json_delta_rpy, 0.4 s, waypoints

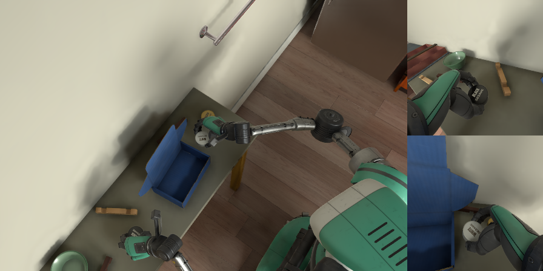R 668 -89 75, 21 34 -92, 91 -42 5, 47, tips 15 14 124, 25 76 125, 6 76 125, -9 40 60, -21 40 55. L 651 332 67, 34 -22 -91, -64 -76 -5, 47, tips 14 -17 124, 24 -79 125, 6 -78 125, -10 -40 59, -21 -40 53. Base. Camera 316 347 1456, 24 -30 -92, -82 -57 -3

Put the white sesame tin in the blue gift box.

{"right": {"position": {"x": -7.7, "y": 42.9, "z": 52.1}, "rotation": {"roll": 6.3, "pitch": -3.8, "yaw": -3.1}, "grip": 0.33, "thumb": {"thumb_x": 1.6, "thumb_y": 23.6, "thumb_z": -4.6}, "index": {"index_x": -1.8, "index_y": -14.1, "index_z": -2.8}, "middle": {"middle_x": -0.2, "middle_y": -11.1, "middle_z": -2.8}, "ring": {"ring_x": 0.0, "ring_y": 1.0, "ring_z": -3.0}, "little": {"little_x": -0.3, "little_y": 1.0, "little_z": -3.3}}, "left": {"position": {"x": -40.1, "y": -28.7, "z": 44.6}, "rotation": {"roll": 0.6, "pitch": 1.2, "yaw": -4.1}, "grip": 0.34, "thumb": {"thumb_x": 3.0, "thumb_y": -23.0, "thumb_z": -5.0}, "index": {"index_x": -1.4, "index_y": 14.4, "index_z": -2.1}, "middle": {"middle_x": -0.1, "middle_y": 9.7, "middle_z": -2.1}, "ring": {"ring_x": 0.0, "ring_y": -1.6, "ring_z": -3.0}, "little": {"little_x": -0.2, "little_y": -1.7, "little_z": -2.7}}, "base": {"forward": -0.1, "left": 0.1, "turn_left": 0.0}}
